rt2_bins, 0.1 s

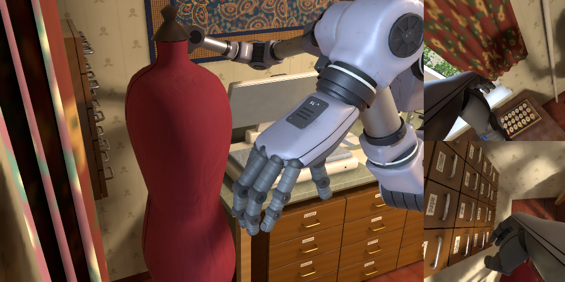R 577 -450 102, 75 59 -30, 19 -63 -76, 30, tips 15 25 124, 22 69 126, 5 69 125, -13 69 122, -33 70 109. L 592 425 165, 0 0 -100, -100 0 0, 96, tips 15 12 123, 26 -105 124, 5 -106 125, -16 -106 122, -40 -102 103. Base. Camera 813 770 426, -32 -86 -40, -93 36 -4

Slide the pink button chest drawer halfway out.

0 133 124 125 138 126 119 178 128 128 128 128 128 128 128 128 128 128 128 128 128 128 128 128 128 128 128 128 128 0 128 128 128 128 128 128 128 128 128 128 128 128 128 128 128 128 128 128
